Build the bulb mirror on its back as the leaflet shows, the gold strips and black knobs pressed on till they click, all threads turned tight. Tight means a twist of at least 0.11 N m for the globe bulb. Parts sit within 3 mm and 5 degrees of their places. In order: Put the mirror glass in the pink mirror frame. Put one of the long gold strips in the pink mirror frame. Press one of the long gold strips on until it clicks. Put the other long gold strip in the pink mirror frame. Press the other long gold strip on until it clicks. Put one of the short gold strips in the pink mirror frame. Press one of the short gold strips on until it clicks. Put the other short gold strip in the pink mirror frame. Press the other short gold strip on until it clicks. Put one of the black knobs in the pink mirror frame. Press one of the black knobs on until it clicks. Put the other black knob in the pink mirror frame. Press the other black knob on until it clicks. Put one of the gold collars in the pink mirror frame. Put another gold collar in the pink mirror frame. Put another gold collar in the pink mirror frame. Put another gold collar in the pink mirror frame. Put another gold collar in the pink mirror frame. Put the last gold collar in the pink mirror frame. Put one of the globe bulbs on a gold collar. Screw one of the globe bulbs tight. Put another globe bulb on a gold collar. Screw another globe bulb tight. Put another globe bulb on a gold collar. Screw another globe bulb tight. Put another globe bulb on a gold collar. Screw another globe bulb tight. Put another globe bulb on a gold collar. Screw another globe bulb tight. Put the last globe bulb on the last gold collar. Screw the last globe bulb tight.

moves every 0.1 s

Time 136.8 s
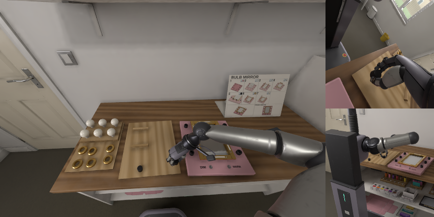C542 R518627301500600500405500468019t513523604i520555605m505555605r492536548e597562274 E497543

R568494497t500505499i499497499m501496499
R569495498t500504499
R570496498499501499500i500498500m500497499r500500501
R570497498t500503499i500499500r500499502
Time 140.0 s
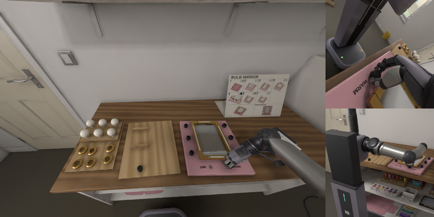C542 R581635299499600498404499474021t513521604i520555605m505555606r492534551e608582237 E497543

Rr500500502
Rt500503499i499499500m500498499r500500502
R499500500t501509498i499496500m500495498r500500501
R499501500t501516496i499492499m500492497r500500499
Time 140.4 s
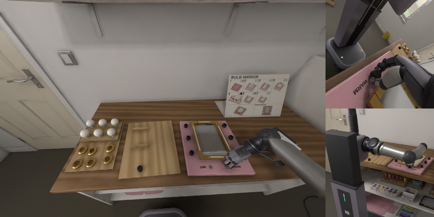C542 R581635299499600498404499474020t513522604i520555605m505554605r492534553e608582237 E497543

R499503500t501515496i499493498
R499503500t500504499i500498499m500498499r500500499
R499503500t500498500i500502499m500501500r500500501
Rt500496500i500503500m500503500
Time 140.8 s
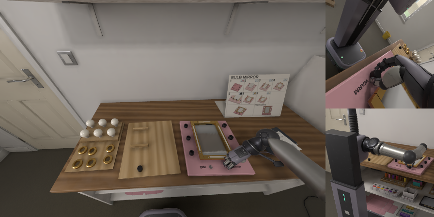C542 R581637299499600498404499474022t513521604i520555605m505555605r492534552e608582237 E497543

R499500500t500496500i500504500m500504500
R499493500t500496500i500505500m500504500
R498487499t500497500i500504500m500506500r500500501
R491485498501500500500i500503500r500500502
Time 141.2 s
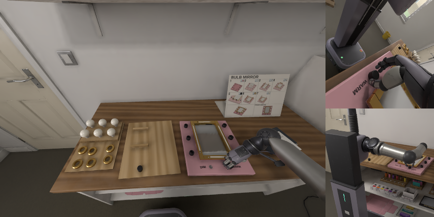C542 R580634299499600498404499474031t513517604i520560605m505561605r492534553e608582237 E497543

R485487496502500499500i500502501
R483494495e500500494
R486501496r500499501
R491507498501500500500
